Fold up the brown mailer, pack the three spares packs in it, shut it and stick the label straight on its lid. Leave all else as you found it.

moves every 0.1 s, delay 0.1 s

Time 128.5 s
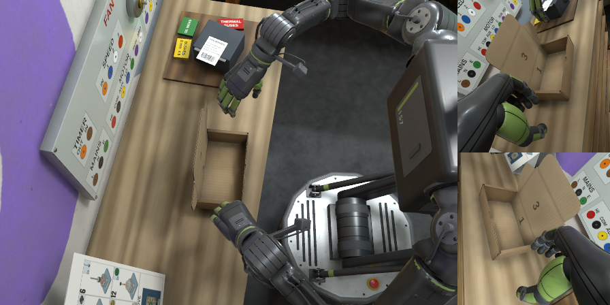C567 R509756404500600499415499447067t515506624i521588626m504588625r487589621l472590608e580734469 L505756317497600505550505413034t515478624i521429625m504428625r488428621l473426609e567744251

R487502549501524500500
R483502548501520500500
R480502550501517500500
R477502552500516500500
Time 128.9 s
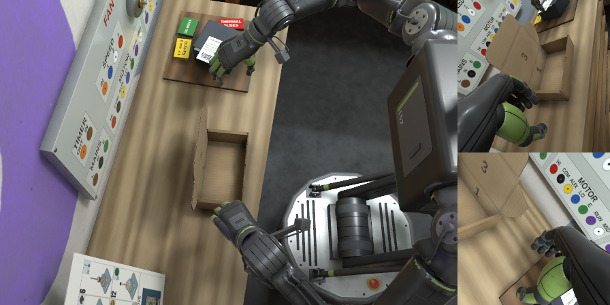C567 R502758426500600500403500476068t515506624i521588626m504588625r487589621l472590608e586730474 L505756317497600505550505413034t515478624i521429625m504428625r488428621l473426609e567744251

R474501553500515501500
R472501553501515501500
R471501552501514500500
R471501551500513500500
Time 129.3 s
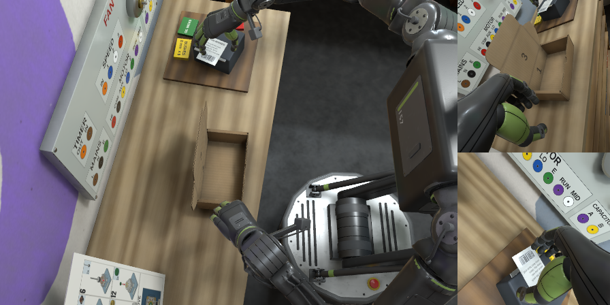C567 R490759449500600500400500498068t515506624i521588626m504588625r487589621l472590608e584728474 L505756317497600505550505413034t515478624i521429625m504428625r488428621l473426609e567744251

R471501549500512501500
R471501547501511501500
R473500543501509500500
R475500538501508500500
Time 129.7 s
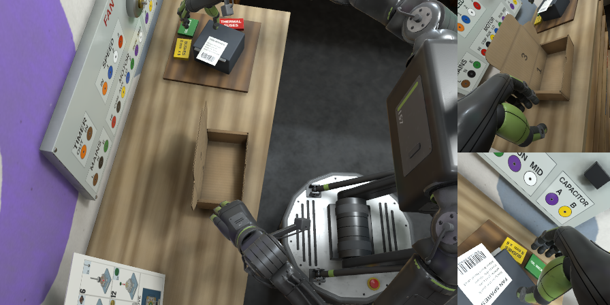C567 R477760470501600499401501514068t515506624i521588626m504588625r487589621l472590608e576727471 L505756317497600505550505413034t515478624i521429625m504428625r488428621l473426609e567744251

R478500532501507501500
R481500526501506501500
R486499520501504501500
R491499513501503501500
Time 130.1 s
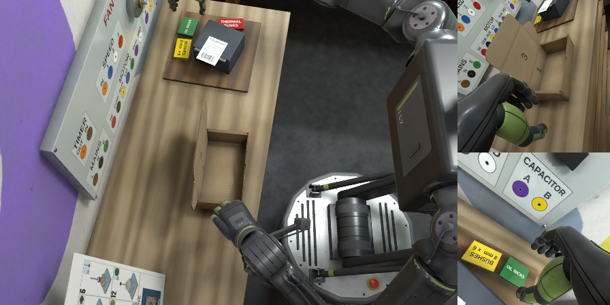C567 R469761482500600499403500523068t515506624i521588626m504588625r487589621l472590608e567724467 L504756317497600505550505413034t515478624i521429625m504428625r488428621l473426609e567744251

R496499506
hold
R500498499
hold
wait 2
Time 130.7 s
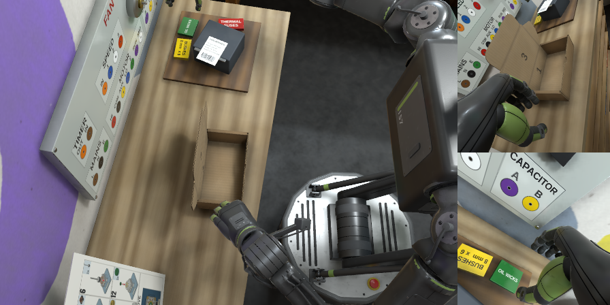C567 R467761484500600500403500524068t515506624i521588626m504588625r487589621l472590608e565724466 L505756317497600505550505413034t515478624i521429625m504428625r488428621l473426609e567744251

hold
hold
R501498498
hold
R501498498
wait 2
R501509497
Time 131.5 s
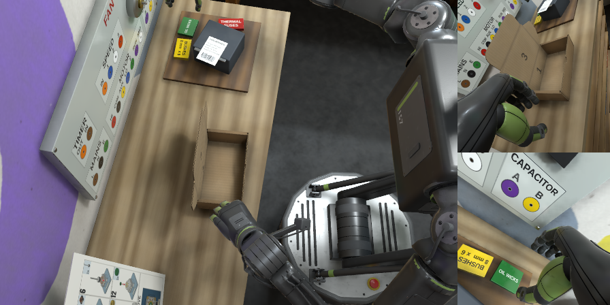C567 R467761484500600500403500524068t515506624i521588626m504588625r487589621l472590608e565724466 L505756317497600505550505413034t515478624i521429625m504428625r488428621l473426609e567744251

R501520496500501500500
R501531495
R500535495500502500500
R501532496
